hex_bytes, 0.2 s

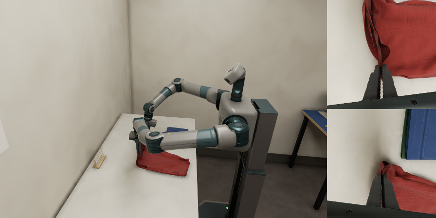R -110 975 1524, -7 99 -9, 97 4 -24, 4. L -153 972 1331, -3 99 11, 97 5 -24, 6. Base. Camera 1869, 1 42 91, 100 -3 0

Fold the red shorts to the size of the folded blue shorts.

7F885D7C08147F57FAFFF80C8647C78277FB804F22800800800
